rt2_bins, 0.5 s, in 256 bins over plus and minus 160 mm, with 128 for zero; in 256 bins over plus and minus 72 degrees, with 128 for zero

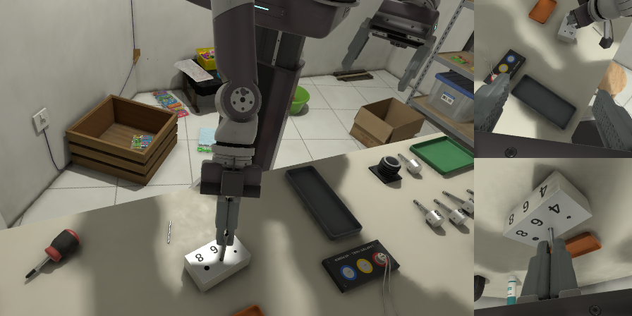R 522 232 75, 49 28 -83, -50 86 0, 5. L 227 341 302, 67 -11 -73, -23 -97 -6, 94. Camera 834 349 529, -71 -27 -65, -46 87 14

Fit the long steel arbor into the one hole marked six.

0 128 128 125 128 128 128 241 128 128 128 128 128 128 0
